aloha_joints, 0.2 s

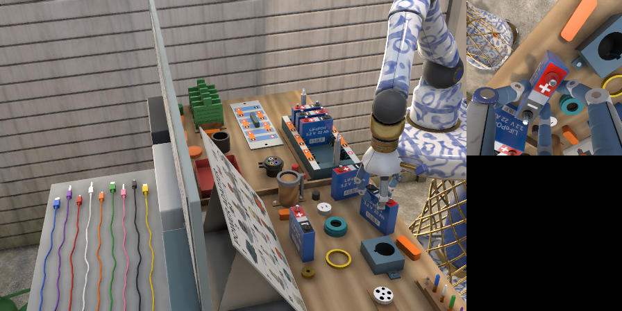R joints -26 33 25 99 -17 52 42, 395 336 84, 0 0 -100, 96 28 0, 36, tips 0 -30 147, 23 13 147, -18 12 147. Torso joints 532. Base. Camera 872 1210 838, -12 -83 -54, -98 18 -5
[-0.455, 0.569, 0.439, 1.734, -0.294, 0.901, 0.729, 0.26, 0.000, -0.030, 0.147, 0.023, 0.013, 0.147, -0.018, 0.012, 0.147, 0.532, 0.000, 0.000, 0.000]

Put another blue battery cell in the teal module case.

[-0.455, 0.569, 0.439, 1.735, -0.294, 0.901, 0.729, 0.14, 0.000, -0.029, 0.146, 0.024, 0.013, 0.147, -0.011, 0.006, 0.147, 0.532, 0.000, 0.000, 0.000]
